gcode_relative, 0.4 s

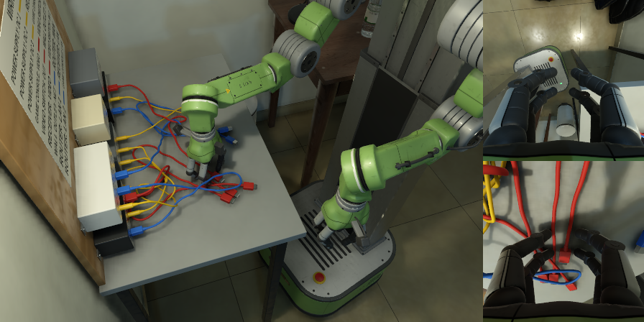R 423 -147 15, 0 0 -100, -88 -48 0, 34, tips 18 -25 146, 18 25 146, -18 25 147, -18 -24 146. L 278 198 51, 0 -1 -100, 94 -35 0, 20, tips 18 18 147, 18 -18 147, -18 -18 147, -18 18 147. Base. Camera 686 432 841, -34 -53 -78, -84 54 0

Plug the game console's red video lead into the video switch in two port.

T1 G91 G1 X0.1 Y-0.2 Z-0.5 A0.0 B0.0 C0.0 S25.6
T1 M100 (thumb) 0.0 4.1 0.0
T1 M100 (index) 0.0 -4.6 0.0
T1 M100 (middle) 0.0 -5.3 -0.1
T1 M100 (ring) 0.0 3.8 0.4
T2 G91 G1 X0.0 Y0.0 Z0.0 A0.0 B0.0 C0.0 S19.8
